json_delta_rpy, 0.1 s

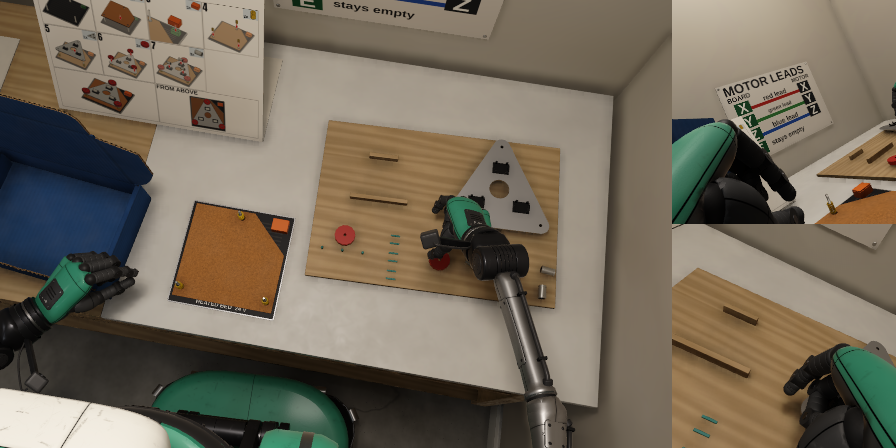R 472 -371 78, -4 31 -95, 100 -2 -5, 48, tips 15 4 125, 15 89 125, 6 44 74, -10 40 66, -22 40 59. L 314 130 133, 43 -63 -65, -60 34 -73, 0, tips 15 -36 125, 16 -57 125, 6 -44 74, -10 -40 66, -22 -39 60. Base. Camera 124 -239 1146, 30 4 -95, 12 -99 0

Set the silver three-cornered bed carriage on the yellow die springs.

{"right": {"position": {"x": 10.3, "y": -19.0, "z": -0.2}, "rotation": {"roll": -1.4, "pitch": 0.5, "yaw": 0.0}, "grip": 0.49}}
